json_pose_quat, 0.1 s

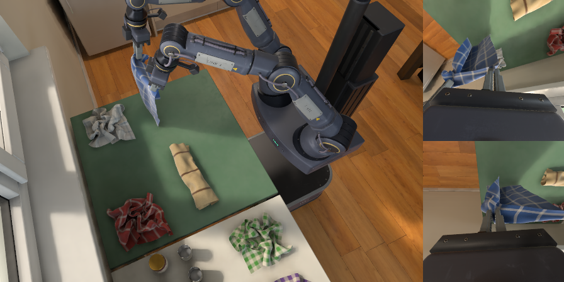R 565 -336 1082, 22 2 -98, -8 100 0, 8. L 567 -158 1099, 35 -24 -91, 58 82 0, 3. Base. Camera 651 490 1867, -19 -44 -88, -90 44 -3
{"right": {"position": [0.565, -0.336, 1.082], "rotation": [0.109, -0.037, 0.993, 0.005], "gripper": 0.008}, "left": {"position": [0.567, -0.158, 1.099], "rotation": [0.207, 0.295, 0.931, -0.064], "gripper": 0.003}, "base": [0.000, 0.000, 0.000]}

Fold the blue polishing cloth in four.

{"right": {"position": [0.564, -0.341, 1.077], "rotation": [0.109, 0.019, 0.994, 0.000], "gripper": 0.005}, "left": {"position": [0.566, -0.163, 1.100], "rotation": [0.221, 0.293, 0.928, -0.069], "gripper": 0.005}}
